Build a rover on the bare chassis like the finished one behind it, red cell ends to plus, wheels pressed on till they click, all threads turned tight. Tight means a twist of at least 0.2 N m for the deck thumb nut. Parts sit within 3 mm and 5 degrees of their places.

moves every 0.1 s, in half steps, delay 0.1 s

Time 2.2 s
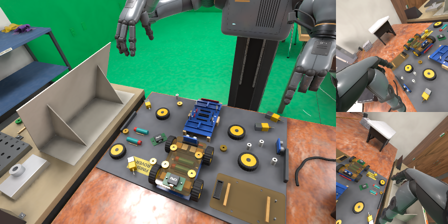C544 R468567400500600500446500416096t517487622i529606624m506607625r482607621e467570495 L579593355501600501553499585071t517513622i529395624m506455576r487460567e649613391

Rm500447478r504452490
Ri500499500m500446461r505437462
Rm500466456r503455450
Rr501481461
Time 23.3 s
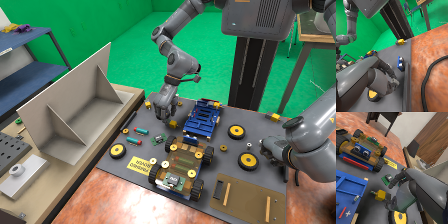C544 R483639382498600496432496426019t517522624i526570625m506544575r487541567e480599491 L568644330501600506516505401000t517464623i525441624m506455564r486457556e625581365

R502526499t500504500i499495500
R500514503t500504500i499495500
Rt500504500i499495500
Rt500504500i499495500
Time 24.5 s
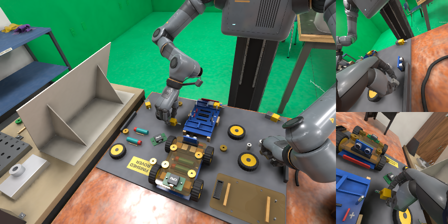C544 R483640382498600497431496428009t515528623i525562625m506544570r487541562e481600489 L568644330501600506516505401000t517464623i525441624m506455564r486457556e625581365

R548424480506496495500
R584446464509492492500m500500497r500500497e510492426
R603472453512492490500e521498411
R608492452512492490500t504516496m500500497r500501498
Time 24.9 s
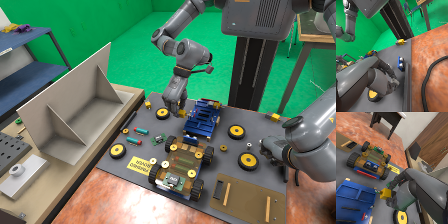C544 R496626376502600502433503426009t515528623i525562625m506544567r487541559e480598479 L567643330501600506516505401000t517464623i525441624m506455564r486457556e625580365

R597512458511492491500
R579524467508494494500
R551528480m500501499r500501499
R524524488
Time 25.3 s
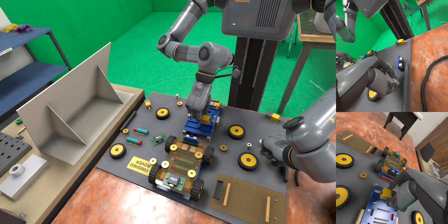C544 R515629368507599510437512423009t515528623i525562625m506544564r487542558e488599463 L568644330501600506516505401000t517464623i525441624m506455564r486457556e625580365

R507516497
hold
hold
R500498500
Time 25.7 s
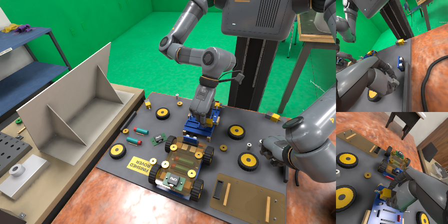C544 R517632367508599510437512423009t515528623i525562625m506545564r486542557e490601462 L568644330501600506516505401000t517464623i525441624m506455564r486457556e625580365

R500500500
R502508499503508503500
R502514499505516509500
R502514499503512507500
R502512499
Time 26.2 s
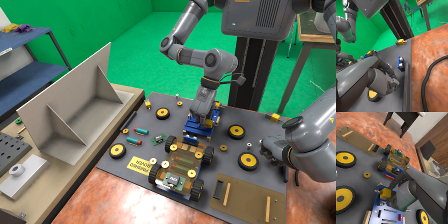C544 R517634367505599511433512427009t515528623i525562625m506545564r486542557e492601460 L567644330501600506516505401000t517464623i525441624m506455564r486457556e625581365

R493506498
R490502498498500501500
R494504502486502511500
R503510507475502520500t505516496
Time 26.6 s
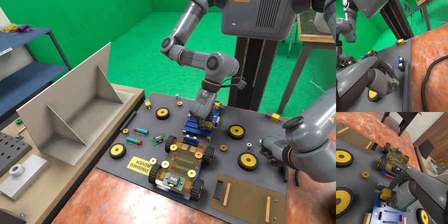C544 R516635367504599511431511428009t515528623i525561625m506545564r486542557e492601460 L568644330501600506516505401000t517464623i525441624m506455564r486457556e625580365

R505512506481500515500
R504510505492500506500
R504510502498500501500e497498503
hold
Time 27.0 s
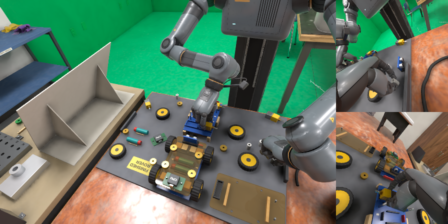C544 R517637367494600499431495428009t515527624i525561625m506545564r486542557e491603463 L568643330501600506516505401000t517464623i525441624m506455564r486457556e625580365

hold
hold
R500502500t503509498i499493498 Lt502488496i499512495
R500504500t499500500i500499500
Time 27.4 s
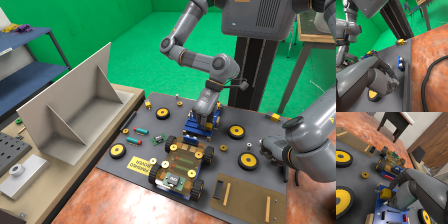C544 R517637367495600499431495428009t515527624i525561625m506545564r486542557e491603463 L568644330501600506516505401000t517464623i525441624m506455564r486457556e625580365

Rt500499500i500501500 Lt502489496
Rt500498500i500501500 L500498500i499511496
Rt501497500i500502500 L497488503500498500500t503490497
R500498500t501497500i500502500 L490474510500492500500
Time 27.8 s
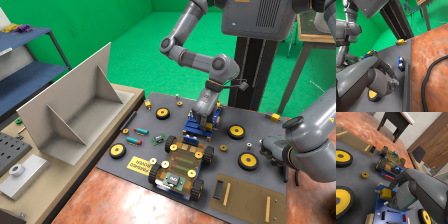C544 R517638367495600499431495428012t514526623i525563625m506545564r486542557e491603464 L567643330501600506516505401000t516464623i525442624m506455564r486457556e625580365

R501482502t502491500i501510500m500499504r500499504 L469464532500476500500
R496466501t503491500i501509500m500499507r500499505 L447458553500456500500e550502498
R464460506t504491500m500498508r500499505 L436458567500438500500e564504503
R425466512500498500500t502498500m500500506r500499505 L428458573501424502500
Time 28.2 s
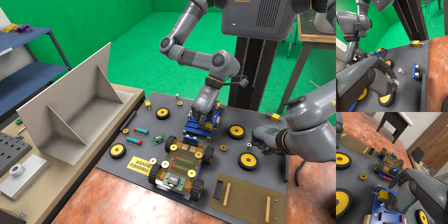C544 R516633368495600499431495428024t516518624i526572625m506544569r487541561e491602463 L559635337501600505539504408000t516465623i525442624m506455564r486457556e632580365

R390476516499496498500t500502500m500500504r500499505 L425462576501418502500
R371486521497496497500t499504500m500501503e451470567 L425464576501416502500
R362492523497496497500e454466568 L423468577501416502500
R361496522499496498500r500500501e463468563 L422472578501420502500
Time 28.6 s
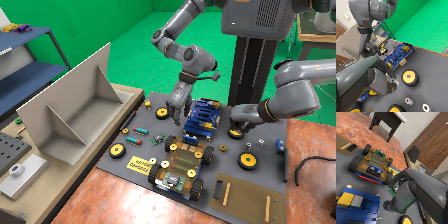C544 R491629371496600498433496426024t517518624i526573625m506544574r487540566e482597473 L543628353499600504585503447000t516465623i525442624m506455564r486457556e644582367

R363502521499496498500e470470555 L423480577500434503500
R365508521499496498500e476472547 L431488571500452503500
R377514519e485478535 L450500550501472504500
R397518516499498498500e490484523 L473510527500488503500
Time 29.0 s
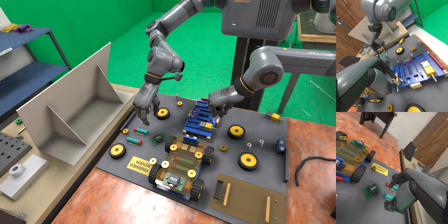C544 R462629376498600497435496424023t517519624i526573625m506544575r487540567e475590485 L528624368497600503599503488000t516465623i525442624m506455564r486457556e643584367

R433522510 L489512512
R465520505498500501500
R487512503
hold
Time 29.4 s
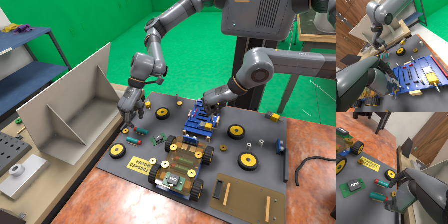C544 R449634378498600496435496424023t517519624i526573625m506544575r487540567e473588489 L525626370496600502599504491000t516465623i525442624m506455564r486457556e640587368

hold
hold
L503506500
L503510500
L503512500500502500500
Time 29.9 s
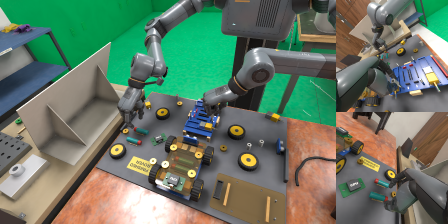C544 R449634378498600496435495424023t517519624i526573625m506544575r487540567e473589489 L525626370496600502599504490000t516465623i525442624m506455564r486457556e641587368

L502510499
L500508500
hold
R500500500 L500500500
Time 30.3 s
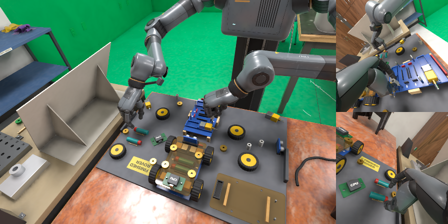C544 R449634378498600496435496424023t517519624i526573625m506544575r487540567e473589489 L526628370496600502599504490000t516465623i525442624m506455564r486457556e641588369

hold
R502502499t500502500i500496500 L500502500
R505512496t500505500i499494500 L501514502
R507526492 L501528502
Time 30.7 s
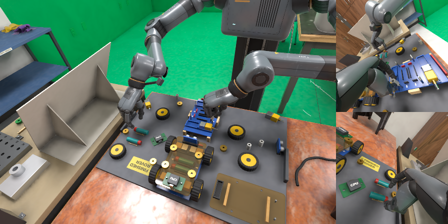C544 R449634378498600496435496424022t517520624i526573625m506544575r487540567e474589489 L526628370496600502599504490000t516465623i525442624m506455564r486457556e641588369

R510540490t500504500i499494500 L500536500
R511548488t500504500i499494500 L500536500
R508540494t500504500i499494500 L500528500
R502526499t500504500i499494500 L500516500
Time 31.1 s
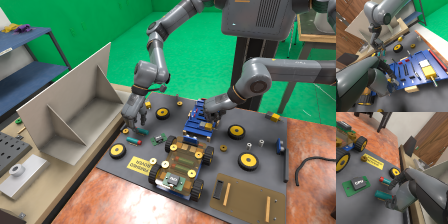C544 R451642376498600496435496424014t517525624i525565625m506544575r487540567e476592487 L526635370496600503599504490000t516465623i525442624m506455564r486457556e641591370

R500512500500500500500t500504500i499494500 L500506500
Rt500504500i499493500
Rt500505500i500498499
Rt500504499i499493498
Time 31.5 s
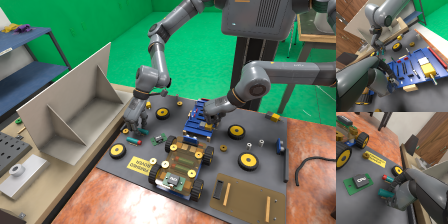C544 R451645375498600496435496424007t517529624i525559626m506544575r487540567e477594486 L526637370496600502599504490000t516465623i525442624m506455564r486457556e641591371

Rt501509497i499489495m500500497r500500497
Rt502512496i499484494
R501498502t502514496m500500497r500500497 Lt503492497i499507497
R501486502t502515496i499484494m500500497r500500497 L500502500t501497499i500503499
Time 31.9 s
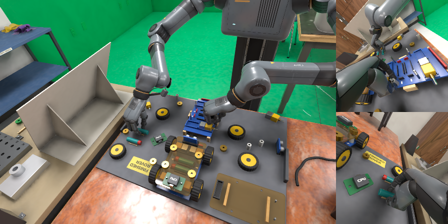C544 R451645375498600496435496424005t516530623i524558625m506544573r487540564e477594486 L526637370496600502599504490000t516465623i525442624m506455564r486457556e641591371

R504470502m500500497r500500497 L501504502t500501500i500499500
R521446504i499484493m500500497r500500497 Lt500501500i500499500
R545430508501500502500t504514496m500500497r500500497e488478510 Lt500502500i500498500
R577432513e490484510 Lt500502500i500498500
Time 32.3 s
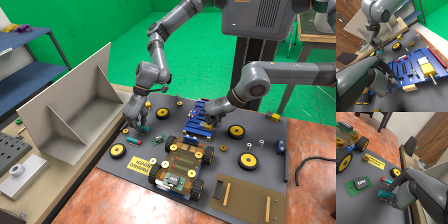C544 R453639376498600496435496424004t515531623i524557625m506544569r487540561e476592487 L526638371496600502599504490002t516466623i525440624m506455564r486457556e641592371

R603444520503500503500i499486494m500500497r500501497e498496507 L500496500t500503500i500497500
R618458523503502503500e504508499 L500484500t500504500m500500502r500501502
R624466521503502503500m500500497 L502468496m500501505r500501505
R624476521503500503500r500501499 L512450486500512500500t500503501i500498501m500500506r500501505
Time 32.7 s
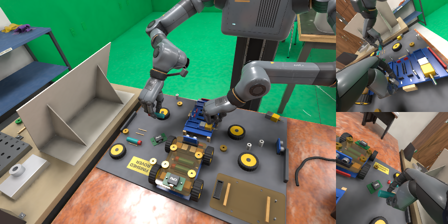C544 R473627380496600497435495424004t515530623i524557625m506544566r487541558e475591489 L526637371496600502599504490006t516469623i525437624m506455564r486457557e641591370

R627484521503500503500 L526440472500526500500m500500506r500501505
R628496523503502503500 L546452448500544500500m500500506r500501505
R626508522503502503500 L562474430500560500500i500499500r500501504
R607526519e530530463 L567494421500568500500t501500500m500501503r500501503
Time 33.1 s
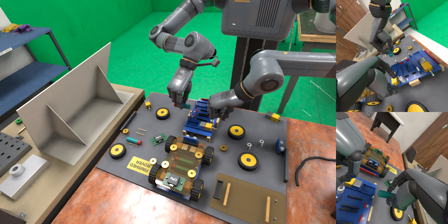C544 R500623385493600498434494425004t515530623i524557625m506544564r487542557e479597483 L531626364497600503596504471010t516472624i525435625m506456571r487459563e644583367

R585540514501500502500t506515496m500501499r500501500e526526474 L567508421502568499500r500501502
R550542508 L560522431502558499500m500500501
R521534504 L549532443500544500500
R504518502 L534534462500526500500
